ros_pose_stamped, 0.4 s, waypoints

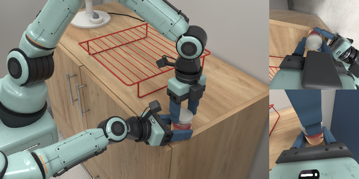R 269 475 27, 17 94 -31, 98 -18 0, 58. L 270 476 78, 0 0 -100, 0 -100 0, 56. Camera 733 -5 638, -67 45 -59, 57 82 -1
right_pose: {position: {x: 0.2691, y: 0.4749, z: 0.0269}, orientation: {x: -0.621, y: -0.518, z: -0.452, w: 0.377}}
right_gripper: {position: 0.0576}
left_pose: {position: {x: 0.2698, y: 0.4761, z: 0.0777}, orientation: {x: 1.000, y: 0.000, z: 0.000, w: 0.000}}
left_gripper: {position: 0.0555}

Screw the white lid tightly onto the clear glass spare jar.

right_pose: {position: {x: 0.2691, y: 0.4747, z: 0.0269}, orientation: {x: -0.621, y: -0.518, z: -0.452, w: 0.377}}
right_gripper: {position: 0.0476}
left_pose: {position: {x: 0.2705, y: 0.4753, z: 0.0701}, orientation: {x: 0.996, y: -0.092, z: 0.000, w: 0.001}}
left_gripper: {position: 0.0456}
